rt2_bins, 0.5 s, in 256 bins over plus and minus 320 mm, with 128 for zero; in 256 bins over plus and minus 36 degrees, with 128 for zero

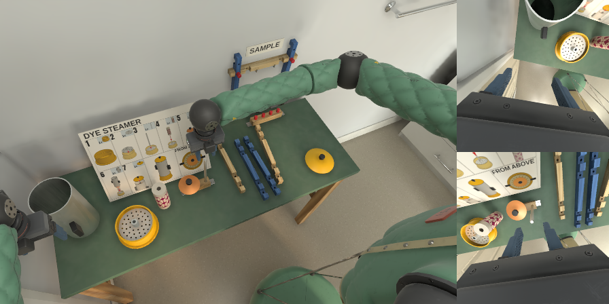R 685 131 242, 0 0 -100, -23 -97 0, 42. L 667 633 314, 0 0 -100, -22 -97 0, 82. Base. Camera 279 400 1051, 39 -36 -85, -60 -80 6

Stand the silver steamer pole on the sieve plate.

0 129 128 107 127 127 128 157 128 128 128 128 128 128 65 128 128 128
